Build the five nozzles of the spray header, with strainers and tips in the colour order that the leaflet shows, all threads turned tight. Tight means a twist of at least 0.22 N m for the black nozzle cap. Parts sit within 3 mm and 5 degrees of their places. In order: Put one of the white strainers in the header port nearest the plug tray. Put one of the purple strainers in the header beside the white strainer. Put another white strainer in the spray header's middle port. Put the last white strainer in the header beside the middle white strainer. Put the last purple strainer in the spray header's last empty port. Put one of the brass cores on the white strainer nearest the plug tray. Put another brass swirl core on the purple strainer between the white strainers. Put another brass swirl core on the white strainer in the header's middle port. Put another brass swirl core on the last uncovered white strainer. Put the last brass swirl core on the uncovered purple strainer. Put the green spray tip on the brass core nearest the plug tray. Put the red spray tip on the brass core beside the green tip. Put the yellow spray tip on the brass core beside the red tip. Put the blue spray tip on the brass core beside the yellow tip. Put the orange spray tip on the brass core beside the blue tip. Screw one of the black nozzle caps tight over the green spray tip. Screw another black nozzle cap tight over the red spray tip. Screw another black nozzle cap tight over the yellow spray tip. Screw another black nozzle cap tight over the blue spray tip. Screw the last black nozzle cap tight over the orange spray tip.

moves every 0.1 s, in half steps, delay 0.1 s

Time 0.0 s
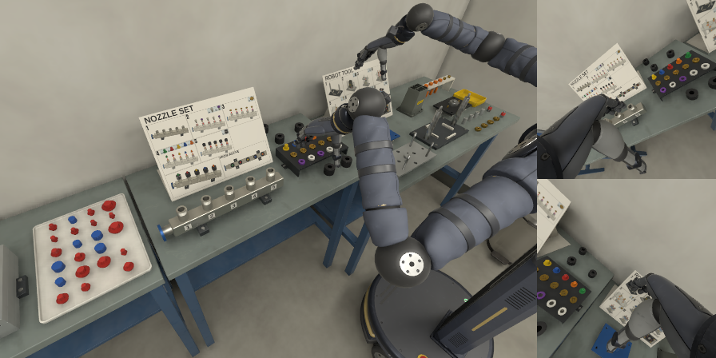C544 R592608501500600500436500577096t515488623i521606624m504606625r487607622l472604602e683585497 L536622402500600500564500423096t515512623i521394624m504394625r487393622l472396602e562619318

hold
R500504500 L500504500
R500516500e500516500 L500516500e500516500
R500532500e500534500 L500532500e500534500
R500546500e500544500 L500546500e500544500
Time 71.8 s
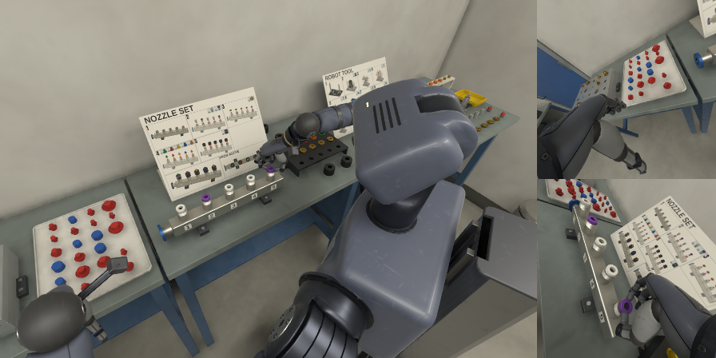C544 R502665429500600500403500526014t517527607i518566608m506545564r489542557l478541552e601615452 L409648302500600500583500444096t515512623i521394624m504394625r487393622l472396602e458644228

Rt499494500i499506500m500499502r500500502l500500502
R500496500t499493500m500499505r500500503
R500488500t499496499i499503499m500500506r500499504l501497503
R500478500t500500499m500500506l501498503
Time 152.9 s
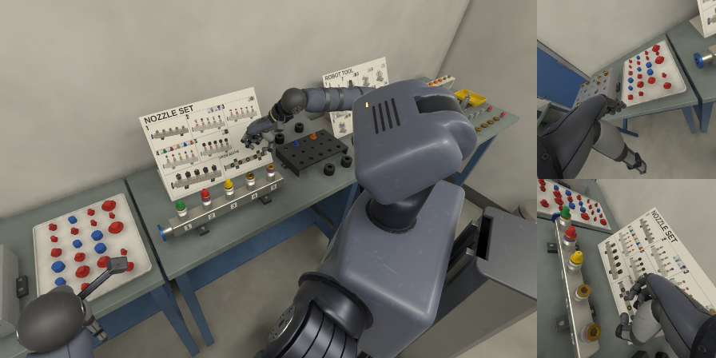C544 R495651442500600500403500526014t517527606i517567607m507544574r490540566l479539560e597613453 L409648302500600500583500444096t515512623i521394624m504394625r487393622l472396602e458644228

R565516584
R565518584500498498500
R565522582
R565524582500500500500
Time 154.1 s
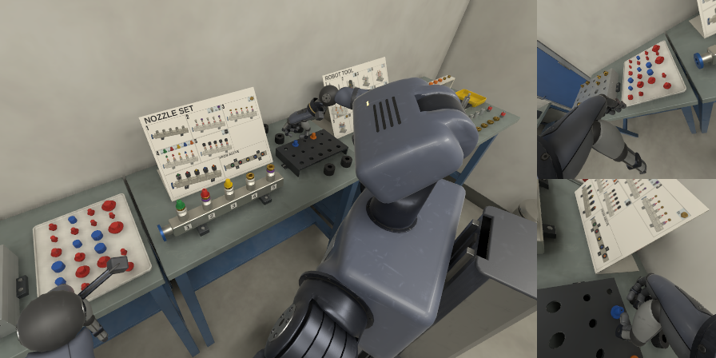C544 R528674486500600500403500525014t517527606i517567607m507544574r490540566l479539560e621614444 L409648302500600500583500444096t515512623i521394624m504394625r487393622l472396602e458644228

R500530498
R500524498
R500516500
R500510500
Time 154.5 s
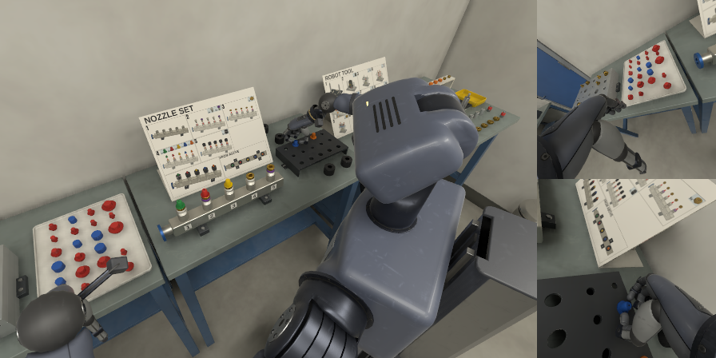C544 R528679486500600500403500525014t517527606i517567607m507544574r490540566l479539560e620614444 L409648302500600500583500444096t515512623i521394624m504394625r487393622l472396602e458644228

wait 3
R500500500
hold
hold
Rt501505500i501495500
R500500500500502500500
hold
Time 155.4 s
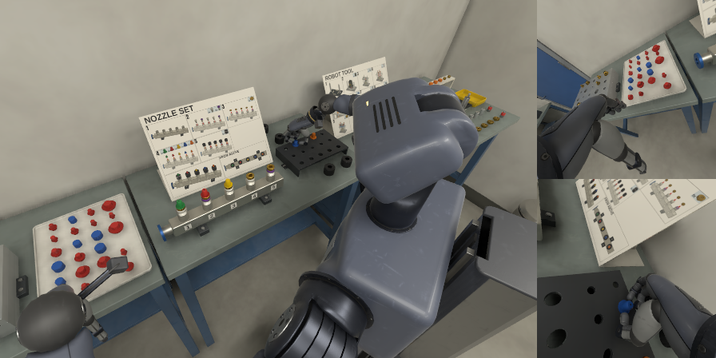C544 R528680486500600500403500525011t517529607i518565608m507544574r490540566l479539560e620614444 L409648302500600500583500444096t515512623i521394624m504394625r487393622l472396602e458644228

Rt500502500i500495500
Rt500501500
Rt500501500i500495500
Rt500499499i500499499
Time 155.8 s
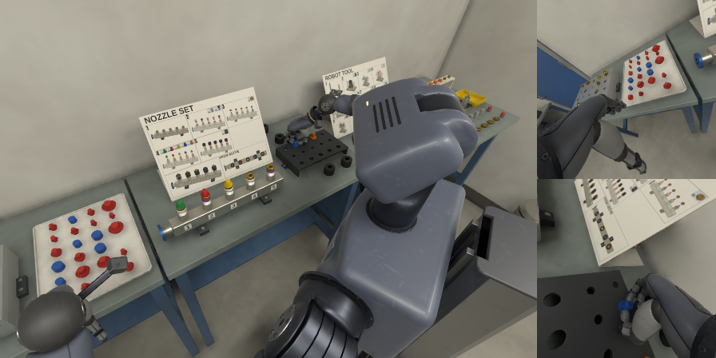C544 R528680486500600500403500526006t518531607i518560608m507544574r490540566l479539560e620614444 L409648302500600500583500444096t515512623i521394624m504394625r487393622l472396602e458644228

Rt500502498i500498498m500500498r500501498l500500498
Rm500500497r500500497
Rt500504499i500497499m500500497l501500497
R500496500m500500497r500500497
